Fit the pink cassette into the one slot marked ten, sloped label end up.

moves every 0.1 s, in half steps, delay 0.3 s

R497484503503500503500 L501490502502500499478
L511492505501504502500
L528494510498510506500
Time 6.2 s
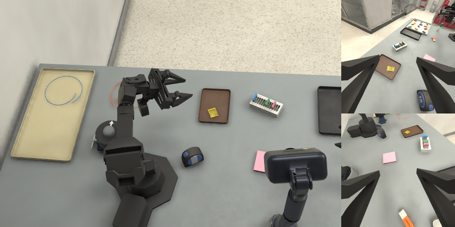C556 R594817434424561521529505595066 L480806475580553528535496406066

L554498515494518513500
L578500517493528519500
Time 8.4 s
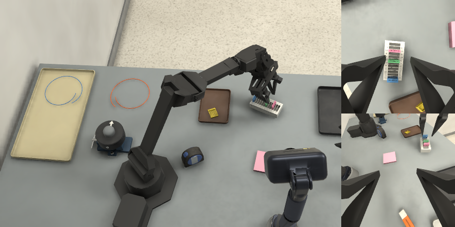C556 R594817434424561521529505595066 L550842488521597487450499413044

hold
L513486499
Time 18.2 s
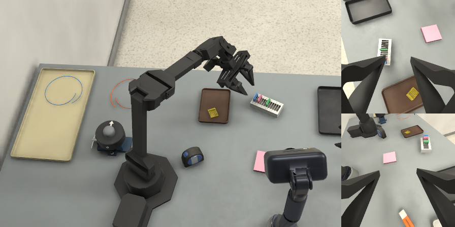C556 R593817434424561520529505595066 L531825486545586476446505416044

done
